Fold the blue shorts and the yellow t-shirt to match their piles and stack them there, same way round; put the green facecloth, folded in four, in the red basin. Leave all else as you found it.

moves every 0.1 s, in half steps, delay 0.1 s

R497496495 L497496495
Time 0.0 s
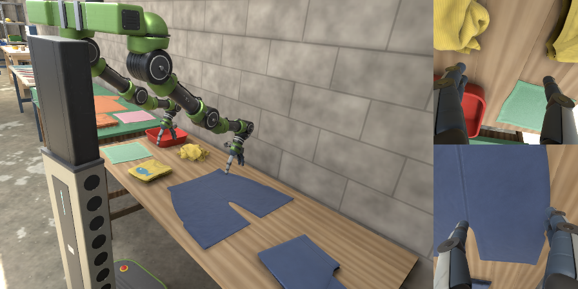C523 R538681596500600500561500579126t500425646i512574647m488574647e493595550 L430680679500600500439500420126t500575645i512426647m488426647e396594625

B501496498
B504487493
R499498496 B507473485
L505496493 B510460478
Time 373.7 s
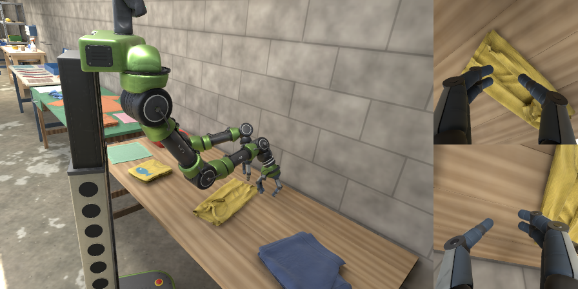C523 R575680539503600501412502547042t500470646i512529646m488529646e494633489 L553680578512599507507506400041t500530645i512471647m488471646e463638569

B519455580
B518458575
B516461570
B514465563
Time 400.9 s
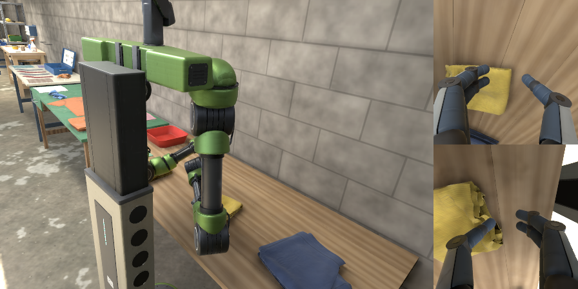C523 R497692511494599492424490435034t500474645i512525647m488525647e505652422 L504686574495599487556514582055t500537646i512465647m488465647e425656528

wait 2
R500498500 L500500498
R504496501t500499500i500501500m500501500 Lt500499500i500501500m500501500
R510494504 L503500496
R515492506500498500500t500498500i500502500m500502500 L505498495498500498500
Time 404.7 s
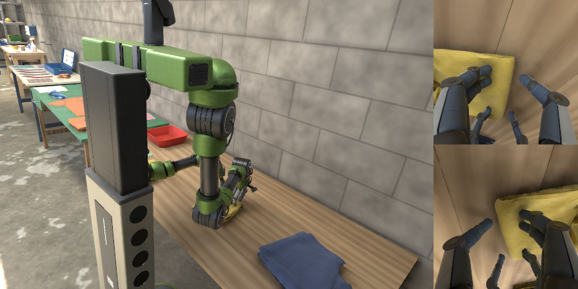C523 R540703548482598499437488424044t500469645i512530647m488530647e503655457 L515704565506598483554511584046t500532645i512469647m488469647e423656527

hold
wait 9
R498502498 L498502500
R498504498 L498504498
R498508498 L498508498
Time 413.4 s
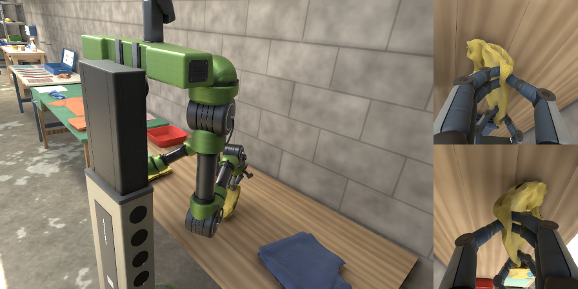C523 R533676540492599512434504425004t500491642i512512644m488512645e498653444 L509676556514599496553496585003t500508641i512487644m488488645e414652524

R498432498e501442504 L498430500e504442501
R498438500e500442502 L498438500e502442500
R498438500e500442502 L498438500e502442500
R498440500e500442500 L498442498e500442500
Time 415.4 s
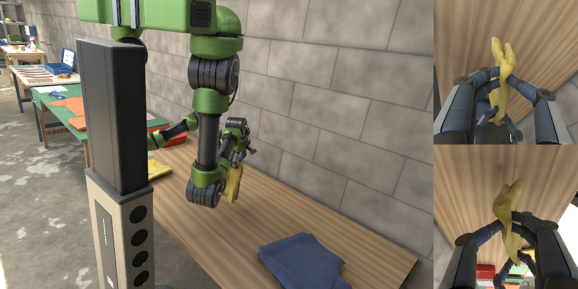C523 R533647540492599512434504425004t500491642i512512644m488512645e497623444 L509647556514599496553496585003t500508641i512487644m488488645e413623524

hold
hold
hold
hold
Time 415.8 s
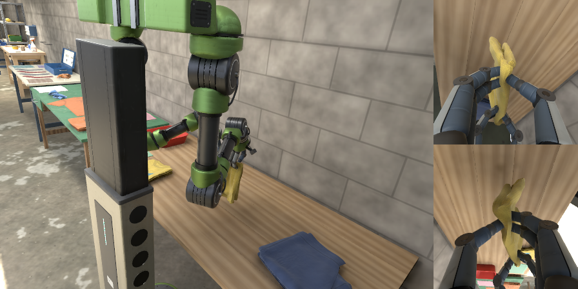C523 R533647540492599513434504425004t500491642i512512644m488512645e497623444 L509647556514599496553496585003t500508641i512487644m488488645e413623524

hold
hold
hold
hold
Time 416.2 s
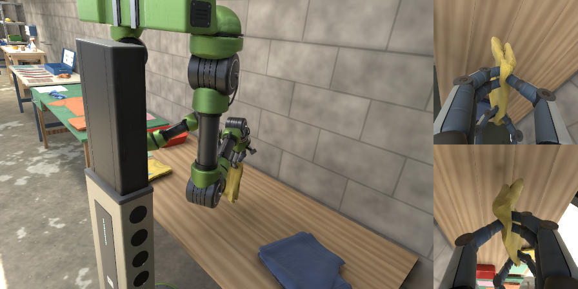C523 R533647540492599513434504425004t500491642i512512644m488512645e497623444 L509647556514599496553496585003t500508641i512487644m488488645e413623524

hold
hold
hold
hold
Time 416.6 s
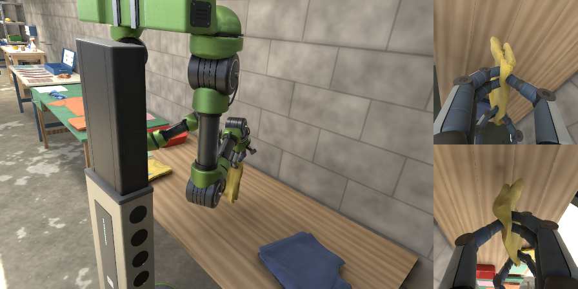C523 R533647540492599513434504425004t500491642i512512644m488512645e497623444 L509647556514599496553496585003t500508641i512487644m488488645e413623524

hold
hold
hold
hold
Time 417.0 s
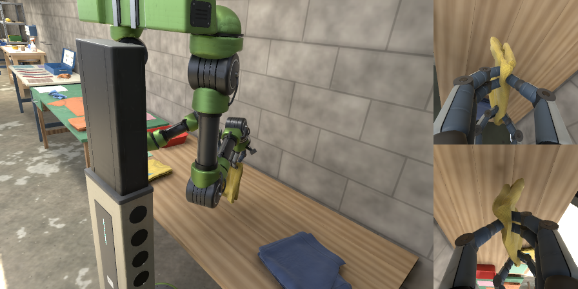C523 R533647540492599513434504425004t500491642i512512644m488512645e497623444 L509647556514599496553496585003t500508641i512487644m488488645e413623524

B500501500
B499506501
B498514501
R496498501 B497524502
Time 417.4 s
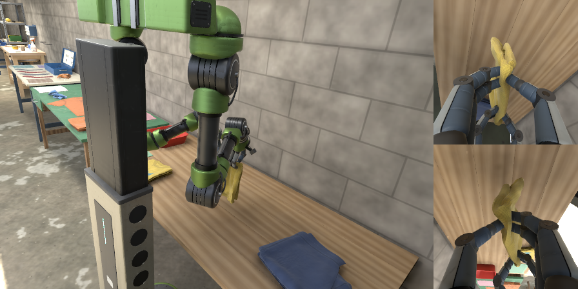C523 R533647540491599513434504425004t500491642i512512644m488512645e497623444 L509647557514599496553496585003t500508641i512487644m488488645e413623525

B495532503
B494540504
B493547504
B493553505
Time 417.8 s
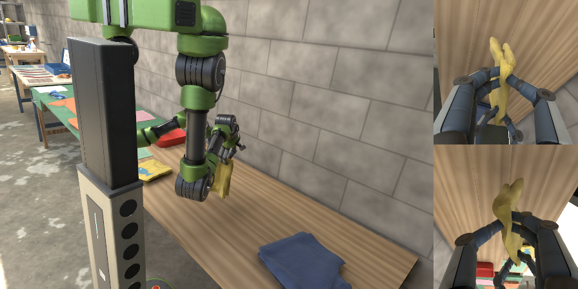C523 R520647550491599513435504424004t500491642i512512644m488512645e487623452 L496647566514599496552496585003t500508641i512487644m488488645e402623532

B491558505
B491562506
B490566506
B490568507
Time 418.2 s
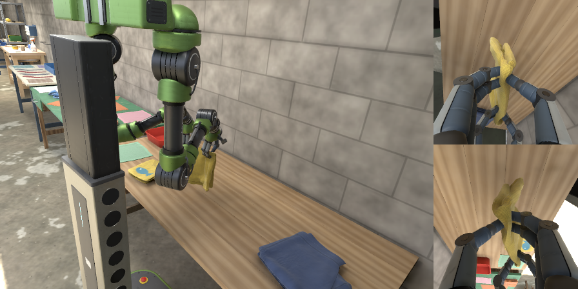C523 R499647566491599512436504423004t500491642i512512644m488512645e468623467 L475647581514599497551496586003t500508641i512487644m488488645e382623546

B490570506
B490570506
B490569506
B490566507
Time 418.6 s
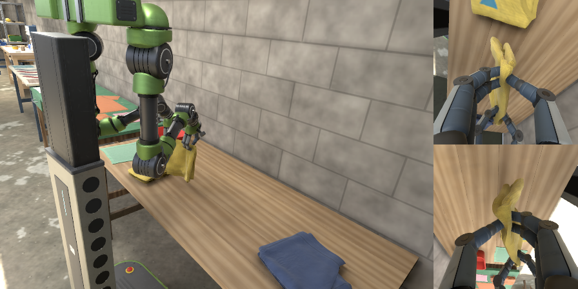C523 R473647584491599512437504422004t500491642i512512644m488512645e445623485 L448647600515599497549496587003t500508641i512487644m488488645e357623562

B490563506
B491559505
B492554505
B493548505
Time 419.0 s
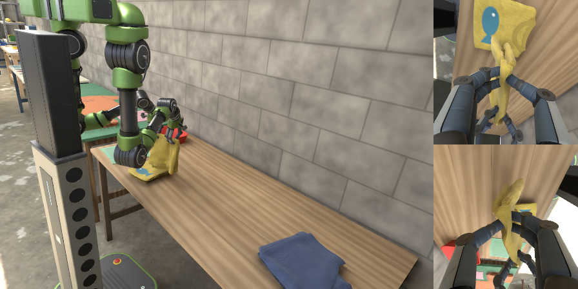C523 R450647601491599512438504421004t500491642i512512644m488512645e423623501 L425647615515599497548496588003t500508641i512487644m488488645e334623576

B494542504
B495534503
B496526502
B498517502
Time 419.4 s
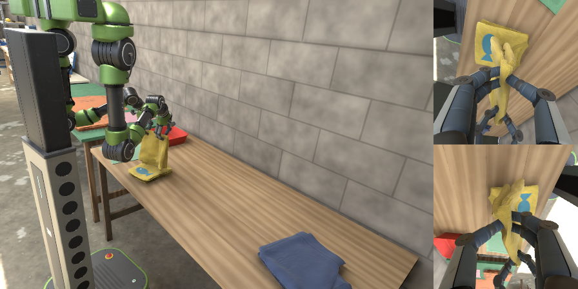C523 R435647611491599512439504421004t500491642i512512644m488512645e408623512 L410647625515599497547496588003t500508641i512487644m488488645e318623586

B499508501
hold
hold
hold
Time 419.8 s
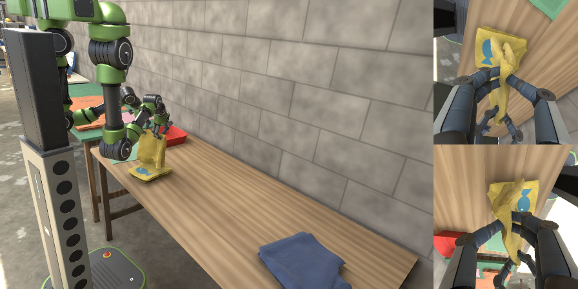C523 R432647612491599512440504420004t500491642i512512644m488512645e404623514 L407647627515599497546496588003t500508641i512487644m488488645e314623588

hold
hold
hold
hold
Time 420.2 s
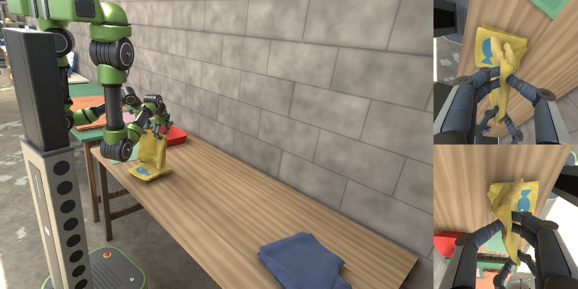C523 R433647612491599512440504420004t500491642i512512644m488512645e404623514 L408647627515599497546496588003t500508641i512487644m488488645e314623588

hold
hold
hold
hold
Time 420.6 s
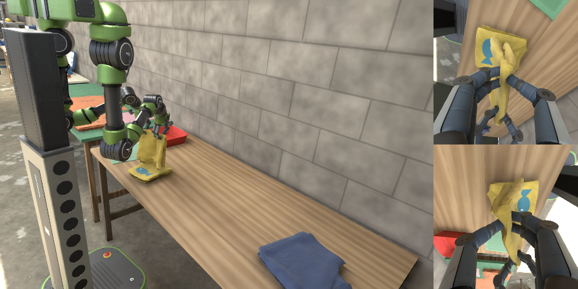C523 R433647612491599512440504420004t500491642i512512644m488512645e404623514 L407647627515599497546496588003t500508641i512487644m488488645e314623588

hold
hold
R502498502 L501498504
R503498507500502500500 L505498509500502500500
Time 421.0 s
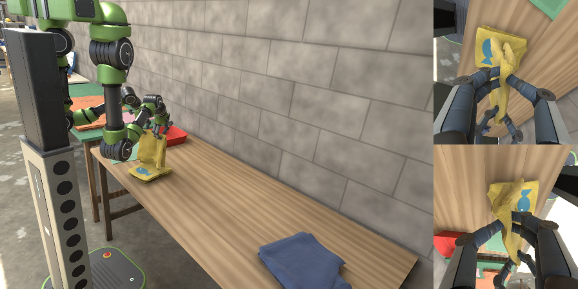C523 R433647612491599512440504420004t500491642i512512644m488512645e404623514 L407647627515599497546496588003t500508641i512487644m488488645e314623588

R508498513500504500500 L509498518500504498500
R511498520502506498500 L514498525502506498500
R514496526502506498500 L519498533502508498500
R515496531502506498500 L522498538502510498500
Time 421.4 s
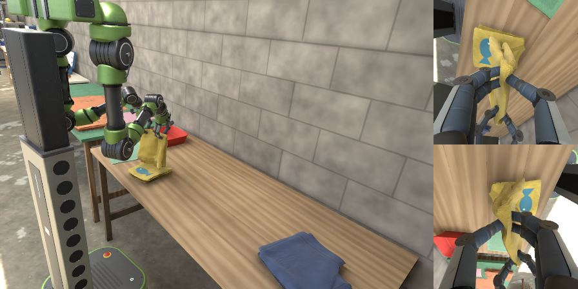C523 R434647615491599512438504422004t500491642i512512644m488512645e405623516 L409647630515599497548495587003t500508641i512487644m488488645e316623588

R519496535502508498500 L525498544502512498500
R522496540502508498500 L529498549502512498500
R524496540502510498500 L530498551502512498500
R526498542503508496500 L530498551504510499500
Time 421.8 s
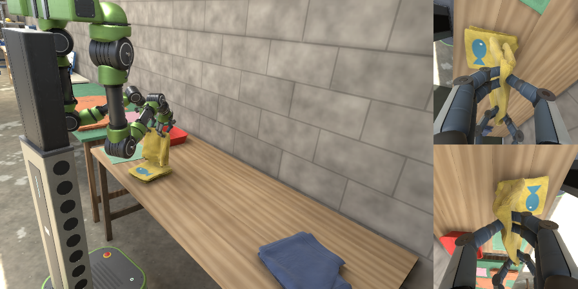C523 R437647620492599514435505424004t500491642i512512644m488512645e406623521 L413647637515599497554494584003t500508641i512487644m488488645e321623590

R526498540503508496500 L529498549505508497500
R524498538 L527498545
R525498536502504498500m500482492 L526498540503504496500
R523498532502502498500 L525500536
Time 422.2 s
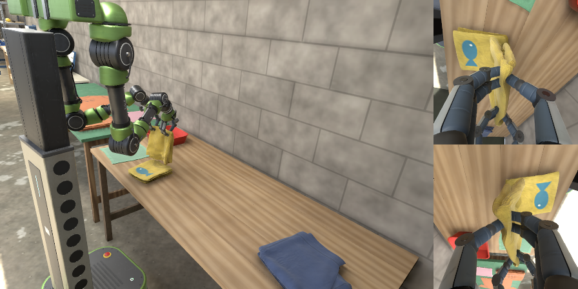C523 R441647627494599515432507427004t500491642i512512644m488512645e408623528 L418647644516599498557492582003t500508641i512487644m488488645e326623593

R523502532 L525502534
R524506530502500498500 L525506532
R522512530502500498500 L524510530502500498500
R520514525 L520514525
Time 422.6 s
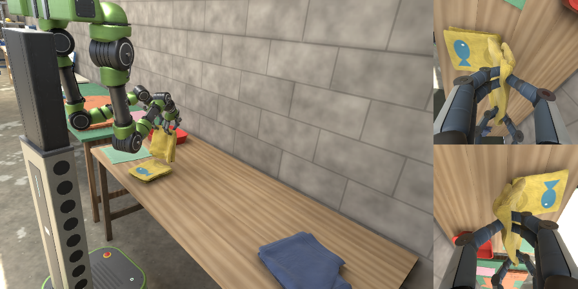C523 R445647632495599515432508427004t500491642i512512644m488512644e410622533 L422648650517599498558492581003t500508641i512487644m488488645e331623596

R515518519502500498500 L513518518
R509518509505500497500 L507520509502500498500
R502522500 L500524500505500497500
R495528493505502497500 L495526493
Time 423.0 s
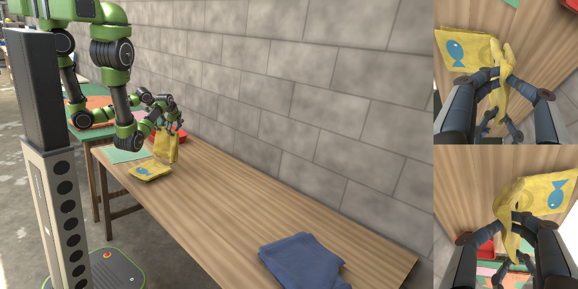C523 R447650635495599517432509427004t500491642i512512644m488512644e411622535 L424650653518598499558490581003t500508641i512487644m488488645e333622597

R490532488505502497500 L490532486507500497500
R488534484505502495500 L488532484507500495500
R485534479507500495500 L485532481507500493500
R481530477509500493500 L481532477509500493500
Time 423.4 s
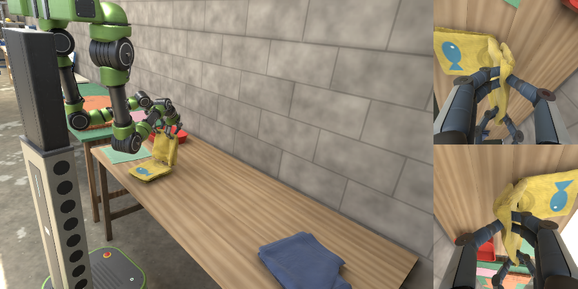C523 R446655634498598519432512428004t500491642i512512644m488512644e410622531 L423655652519598502557487581003t500508641i512487644m488488644e330623595

R476530470511500492500 L478530472509498491500
R473528467514500490500 L473530467512498490500
R473526463514502490500 L471526463512498490500
R473524463514502490500i500485494 L471522463514500490500
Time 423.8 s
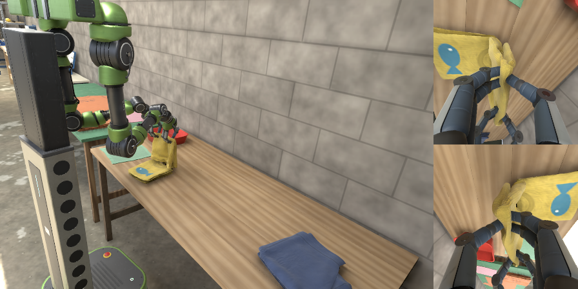C523 R443660630502597524432519429004t500491642i512512643m488512644e407623523 L420660648524597507556480580003t500508641i512487644m488488644e323623591

R475518468511502492500 L475518468514500490500i500517493
R476516470511500492500 L478516472511500492500
R481512477509500493500 L481514477509500493500
R485510481507500495500 L485510481507500495500t500480489
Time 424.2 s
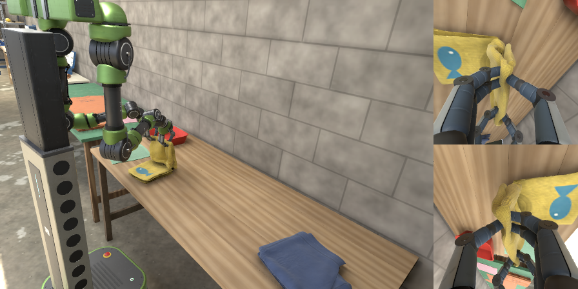C523 R440663625506595530433527431004t500491642i512512643m488511644e404623513 L417663643528595514555472579003t500508641i512487644m488488644e314623587

hold
L495502493
L499500496500500498500
hold
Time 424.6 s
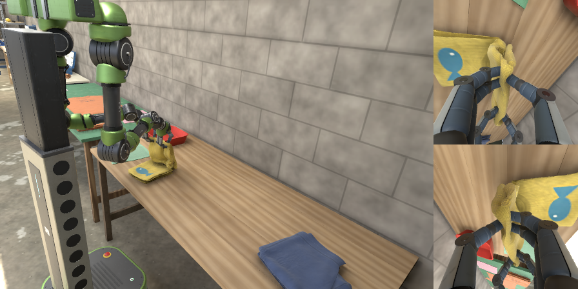C523 R438664624508594533433529431004t500491642i512512643m488511644e403623509 L415664641530594516554470578003t500508642i512487644m488489644e310622586

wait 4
R501498496
hold
hold
hold
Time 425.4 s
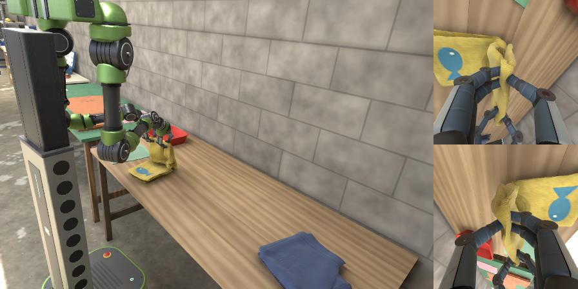C523 R438664623508594532433529431004t500491642i512512643m488511644e403623509 L416664641530594516554470578003t500508642i512487644m488489644e310622585

hold
R500494498 L498494500
R502490500498500500500 L500490502498500502500
R503484505498500502500 L503482505497500504500
R507478507495500503500 L507476507495500505500
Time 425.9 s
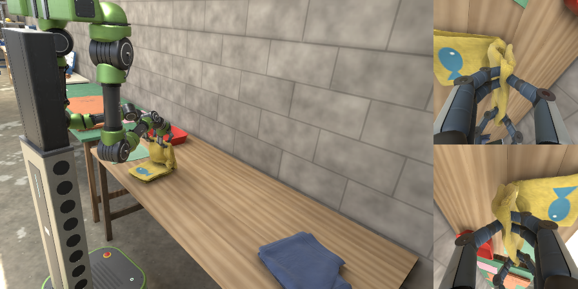C523 R439663623508594532433529431004t500491642i512512643m488511644e403623509 L415664641530594515554470579003t500508642i512487644m488489644e310622586

R508470511495500505500 L511468510495500505500
R512464512493500507500 L512464512493500507500
R516460517491500507500 L514460516493500507500
R517458519491500507500 L515458519491500507500
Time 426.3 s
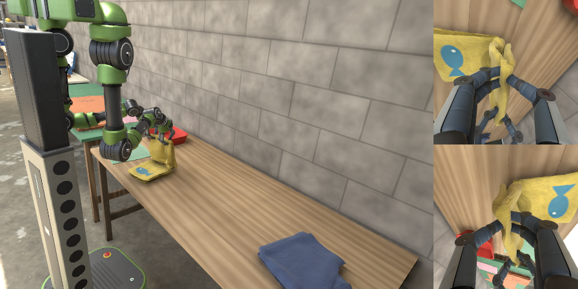C523 R440659625505595529433525430004t500491642i512512643m488511644e404623513 L417659643527596512555474579003t500508642i512487645m488489644e314623587

R519460521491500507500 L517460521491500507500
R519464523491500505500 L519464523491500507500
R519470523493498505500 L520470525493500507500
R521476523493498505500 L520476525
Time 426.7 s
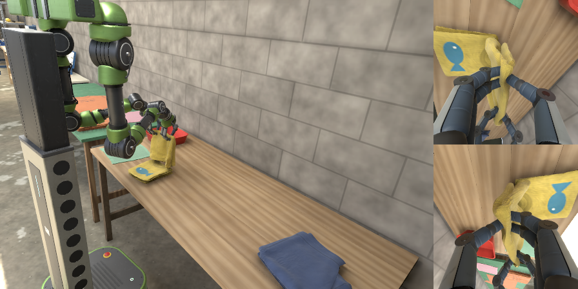C523 R443654629502597524432519429004t500491642i512512644m488511644e406623521 L420654646523597508556480581003t500508642i512487645m488488645e321623590

R522482526 L522482526495500505500
R524486528495500503500 L524486528
R525488532 L525490532495500503500
R529490535498500502500 L527490537
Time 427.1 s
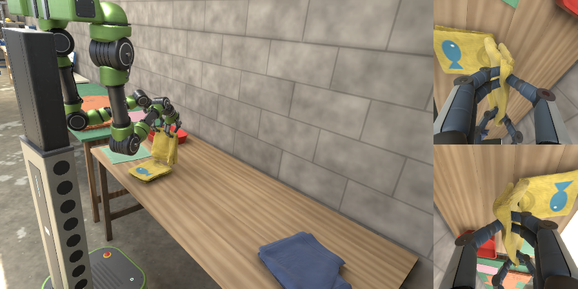C523 R447651633500598522432516428004t500491642i512512644m488511644e408623528 L424651651521598505556484581003t500508642i512487645m488488645e328623594

R531492537498500502500 L529492537498500502500
R529492537498500502500 L527492537498500502500
R525494532 L525494532
R520494527 L520494527
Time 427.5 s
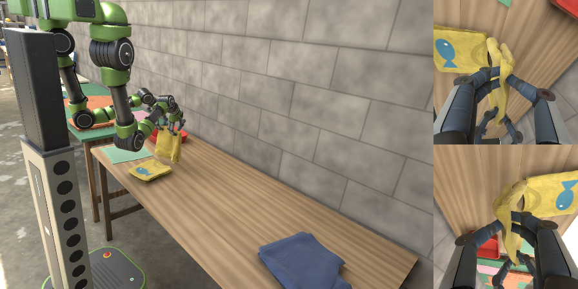C523 R451650639499598520432514428004t500491642i512512644m488512645e411622536 L428650657520598503557486581003t500508642i512487645m488488645e334622598

R515498519 L513498518
R508502511 L508504511
R505510507 L505512507
R504520503502500498500 L503520505502500498500
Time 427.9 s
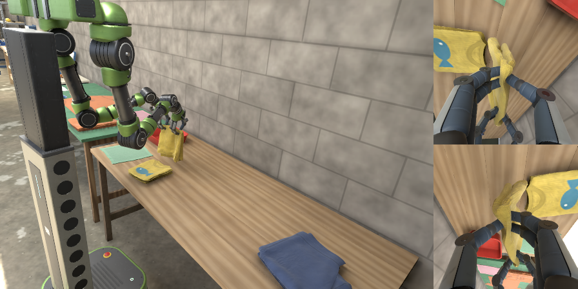C523 R454650642498598520432513428004t500491642i512512644m488512645e413621540 L430650660519598503557486581003t500508642i512487645m488488645e338621600

R502528502 L502526502
R502532500505502497500 L500530502505500497500
R500528500 L498528500505500497500
R499524496505502497500 L496524497505500497500
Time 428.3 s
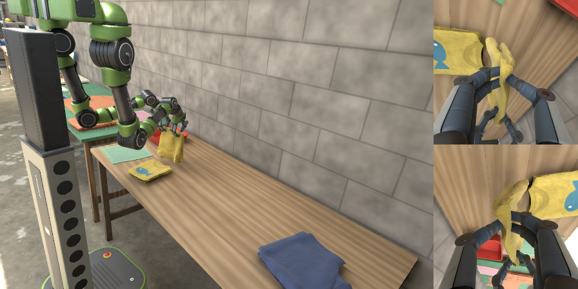C523 R454654643499598521432515428004t500491642i512512644m488512645e413621539 L431654661520598504557485581003t500508642i512487645m488488645e338621600

R492516489505500497500 L492518489505500497500
R485512479505500497500 L485512481505500497500
R476508470505500497500 L478508470505500495500
R470506461507500497500 L470508461505500495500
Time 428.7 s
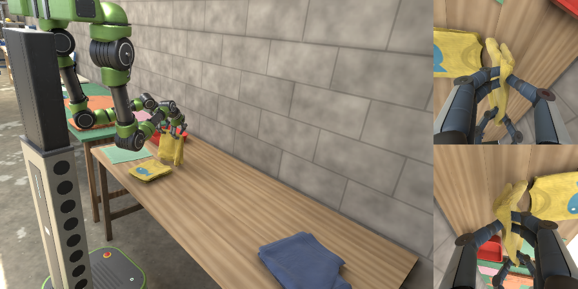C523 R453657641501597523432517429004t500491642i512512644m488512644e412621536 L430657659522597506556482581003t500508642i512487645m488488645e335622598

R465508454507500495500 L465506454507500495500
R461506451507500495500 L461506449507500495500
R461508451507500495500 L461508451507500495500
R463510454507500495500 L463510452507500495500
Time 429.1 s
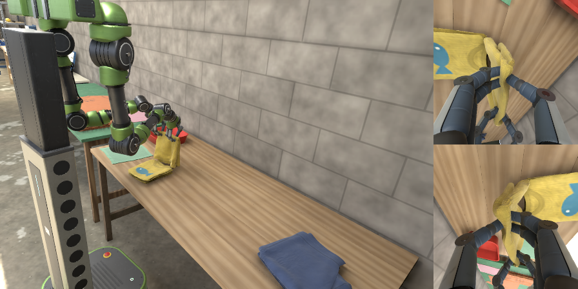C523 R448658635503596526432522430004t500491642i512512644m488512644e408623528 L425658653524596510556478580003t500508642i512487645m488488645e327623594

R465512454507502495500 L464512456507500495500
R466514456509502493500 L464514456509498493500
R467516454509502491500 L464516456509498491500
R464518456511500492500 L464518456509498491500
